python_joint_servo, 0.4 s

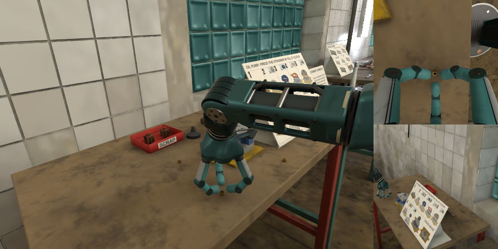R joints -17 2 89 -33 -67 -123, 437 50 16, 0 0 -100, -83 56 0, 21, tips 0 -20 137, 16 9 136, -16 9 136. Torso joints 842. Base. Camera 100 351 346, 79 -51 -34, -56 -82 -8
arm.servo_j([-0.290, 0.044, 1.549, -0.569, -1.172, -2.145])
arm.gripper.move(0.021)
arm.move_thumb(0.000, -0.020, 0.137)
arm.move_index(0.016, 0.009, 0.136)
arm.move_middle(-0.016, 0.009, 0.136)
torso.move(0.842)
base.move(0.000, 0.000, 0.000)

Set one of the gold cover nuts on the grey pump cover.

arm.servo_j([-0.252, 0.022, 1.532, -0.476, -1.019, -2.345])
arm.gripper.move(0.022)
arm.move_index(0.016, 0.010, 0.136)
arm.move_middle(-0.016, 0.010, 0.136)
